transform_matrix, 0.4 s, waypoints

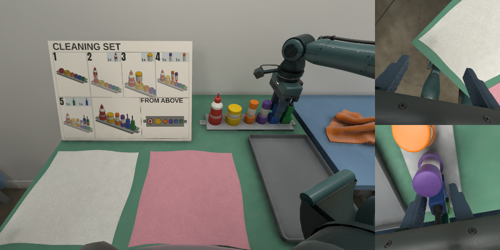R 425 -518 57, -2 -3 -100, 91 -43 0, 36. L 387 235 155, 0 0 -100, 15 -99 0, 85. Base. Head -25 42. Camera 105 -35 435, 67 -31 -67, -42 -91 0
right matrix: 0.425 0.905 -0.015 0.425 0.905 -0.425 -0.031 -0.518 -0.034 -0.001 -0.999 0.057; gripper: 0.036
left matrix: 0.988 0.154 0.000 0.387 0.154 -0.988 0.000 0.235 0.000 0.000 -1.000 0.155; gripper: 0.085
base: 0.000 0.000 0.000
head: -0.437 0.733

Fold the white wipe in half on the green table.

right matrix: 0.425 0.905 -0.017 0.425 0.904 -0.425 -0.032 -0.518 -0.036 -0.001 -0.999 0.076
left matrix: 0.902 0.433 0.000 0.389 0.433 -0.902 0.000 0.244 -0.001 0.000 -1.000 0.139; gripper: 0.031
